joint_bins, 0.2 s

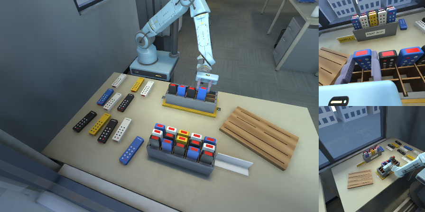R joints -84 45 -24 109 -116 63 -43, 444 448 145, 98 -1 -21, 0 -100 3, 39. Torso joints 466. Base. Camera 999 465 624, -61 -26 -75, -33 94 -5

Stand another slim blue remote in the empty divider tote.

129 133 129 128 126 129 133 0 128 128 128 128
